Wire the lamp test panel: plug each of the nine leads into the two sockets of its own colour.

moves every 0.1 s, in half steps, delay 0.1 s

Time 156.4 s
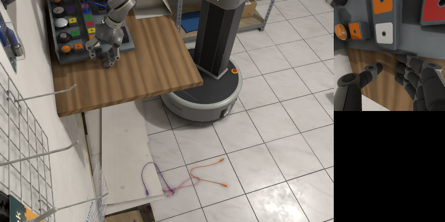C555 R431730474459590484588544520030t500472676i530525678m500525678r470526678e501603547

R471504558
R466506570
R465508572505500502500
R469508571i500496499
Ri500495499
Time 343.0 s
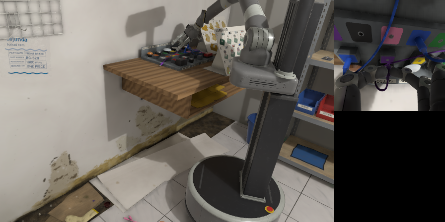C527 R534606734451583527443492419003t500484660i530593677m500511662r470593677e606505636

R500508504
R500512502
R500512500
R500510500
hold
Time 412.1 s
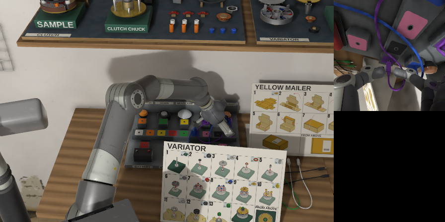C539 R559801587554584509477505597016t500479658i530629653m500519660r470624657e463700514

R510496503i500497503
R513498503i500497502
R513500503
hold
R503500500m500499499
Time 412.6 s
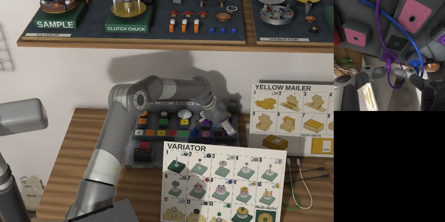C539 R562801588554584509477505597016t500479658i530624657m500519660r470624657e466701514

Ri500501500
hold
hold
hold
Rt500505500m500496500
hold
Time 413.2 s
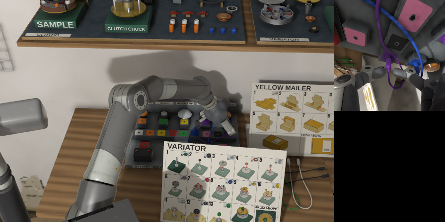C539 R562801588554584509477505597015t500479658i530625657m500518660r470624657e466701514

Rm500496500
Rt500504500m500496500
Rt500503500m500496500
R502500501t500498500m500496500
Rt500499500m500500501
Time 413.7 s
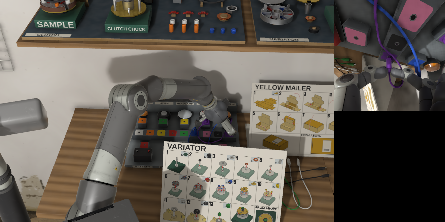C539 R562801588554584509477505597005t500485658i530625657m500513660r470624657e466702514

R500500500t500509495i500498502m500486492r500497503
Rt500518489i500494505m500474482r500495505
Rt500521487i500491508m500471478r500493506
Rt500519488i500491507m500473481r500492506
Rt500519487i500492506m500472479r500492506
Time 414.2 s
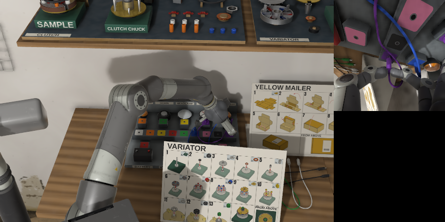C539 R563801588554584509477505597004t500485658i530618662m500512660r470619662e466701514

Rt500521486i500492506m500469477r500492506
R498502499i500492505m500469476r500492505
R497502497t500523484i500492505m500467474r500492505
R495502496t500525482m500464470r500492505
R495504496t500525481i500493504m500463469r500492505
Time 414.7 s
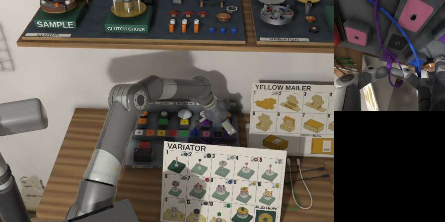C539 R562800587554584509477505597003t500485659i530606671m500512661r470607670e465701514

R495504496r500492505
R497504497t500520486i500495503m500469475r500494503
Ri500496502
R500502500
R500502500r500498501
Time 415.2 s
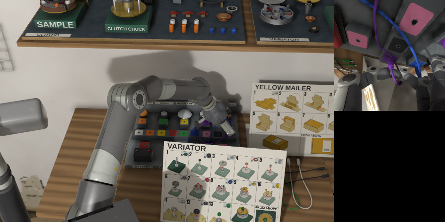C539 R561801587554584509477505597000t500491655i530600674m500506657r470598675e465701514

Ri500498500r500497501
Ri500498500
Ri500498500
Rt500517489i500504498m500473480r500504498
Rt500505496i500516491m500489492r500516491
Rt500493501i500521488m500506501r500524486
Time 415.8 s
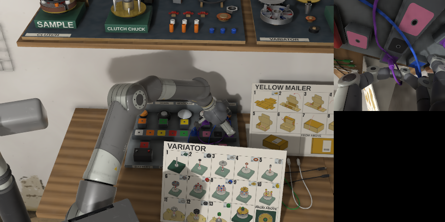C539 R562802587554584509477505597000t500490656i530601673m500507658r470599674e465701514

Rt500491502i500521486m500511502r500521486
Rt500492502i500516488r500515488
Rm500507502r500507494
Rm500504501r500503497
Rr500503497
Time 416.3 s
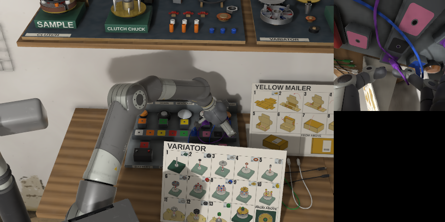C539 R562802587554584509477505597012t500482658i530624657m500517660r470620661e465701514

Rm500502501r500505496
Rr500503497
hold
Rr500505496
Rm500499500r500505496
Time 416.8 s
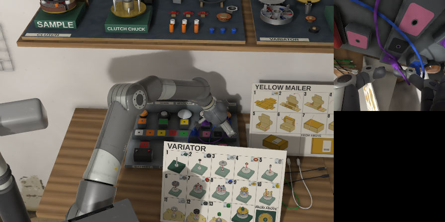C539 R562802587554584509477505597014t500481658i530624657m500519661r470617664e465701514

hold
R503500497r500505496
R505500497
R507500495m500499500r500503497
R508500493
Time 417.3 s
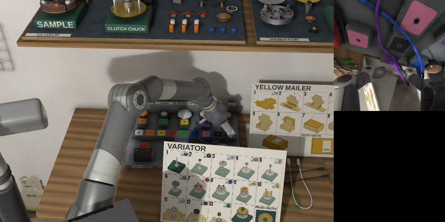C539 R562802586554584509477505597013t500481658i530624657m500518661r470622659e465701514

R509500492r500503497
R509500492
R509500495m500499499
R509502495
R508502493
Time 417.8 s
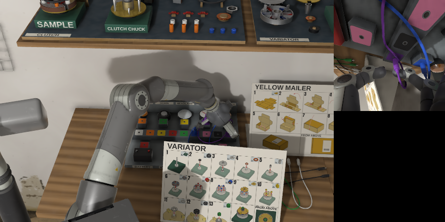C539 R565802584554584509477505597012t500481658i530624657m500517660r470622659e467701513

R505500494
R504498495
hold
Rm500501500
R500500500
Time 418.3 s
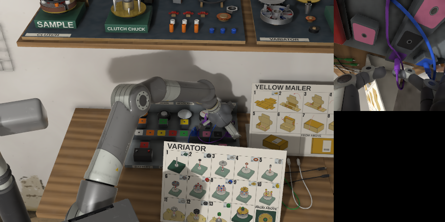C539 R566802583554584509477505597012t500481658i530624657m500516660r470622659e468700513

hold
hold
R500502500
R500504500
R500504500m500500501
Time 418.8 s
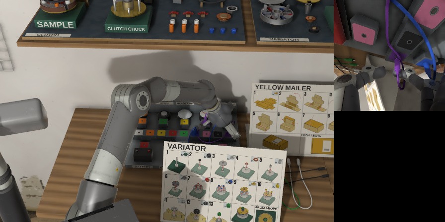C539 R566802584554584509477505597013t500481658i530624657m500517660r470622659e468700513

R500504500
R500504500
R500504500m500499500
hold
hold
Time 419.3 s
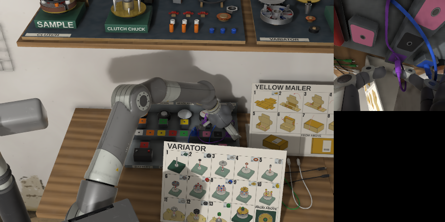C539 R566803584554584509477505597013t500481658i530624657m500517661r470622659e468701513

hold
R497502497
Rm500499499
R495500496
R493500497
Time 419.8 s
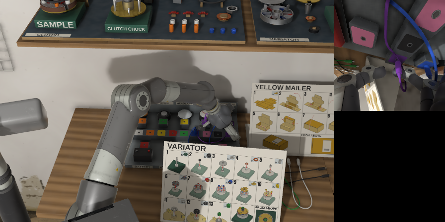C539 R566804583554584509477505597013t500481658i530624657m500517660r470622659e467701513

R493500497
R493500497
R495500496
R497500497
hold
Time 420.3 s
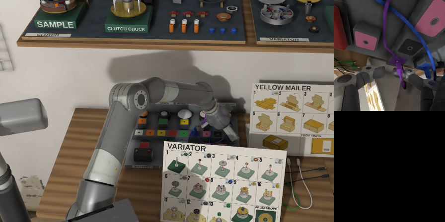C539 R564804582554584509477505597012t500481658i530624657m500517660r470622659e466700513

Rm500501500
hold
hold
R498500499
hold
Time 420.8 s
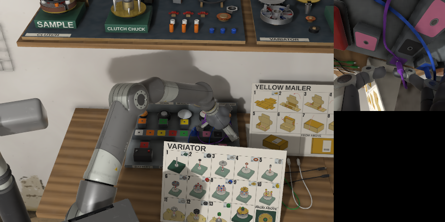C539 R564804582554584509477505597013t500481658i530624657m500518660r470622659e466699513

R500500500m500499500
R501502498
R501506498
R504506498500498500500
R506506499500494500500
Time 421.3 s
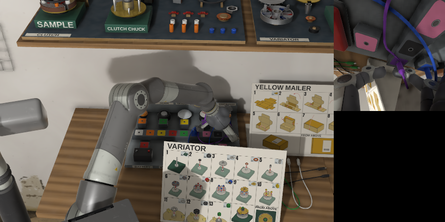C539 R564804582554584509476505597013t500481658i530624657m500517660r470622659e467700513

R506504499
R504504498500496500500
R506502499m500500501
R506502499
R506502499
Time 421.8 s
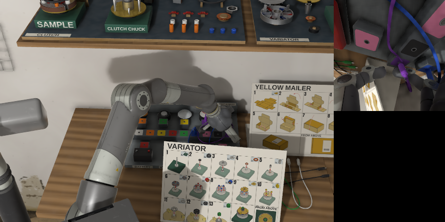C539 R566805582554584511473505596013t500481658i530624657m500517660r470622659e468700512

hold
hold
hold
R500500500m500499499
R503500497
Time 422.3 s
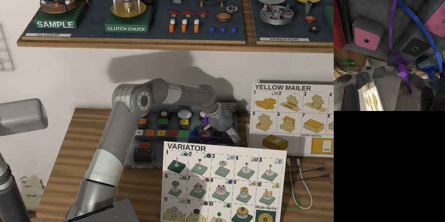C539 R566805582554584511473505596013t500481658i530624657m500517661r470622659e469700512

R502498494
R502498494500498500500
R501500496500496500500
R501500496500496500500
R501500496
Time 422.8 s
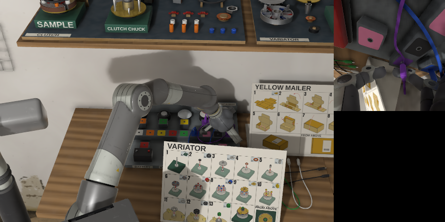C539 R567805581554584512471505596013t500481658i530624657m500517660r470622659e469699512

Rr500504496
Rr500505495
Rr500506494
Rr500506494
Rr500504496
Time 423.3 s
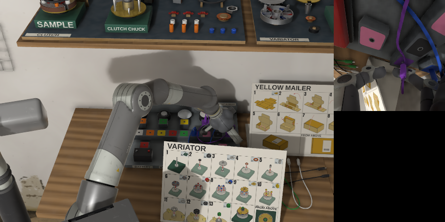C539 R567805580553584512471505596013t500481658i530624657m500517660r470624658e469699511

Rr500503497
Rr500502498
R500502500504500495500
R500502500509500492500
R499502502510500490500
R501502498510500490500
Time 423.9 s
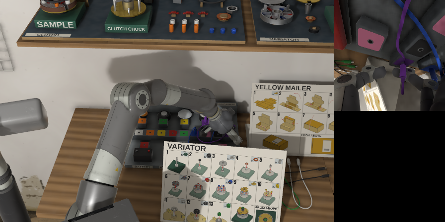C539 R567805581557581516471502596012t500481658i530624657m500517660r470623658e468698512

R500504500510498490500
R501504498512500489500
R500504500512500489500
R499504502510500490500
hold
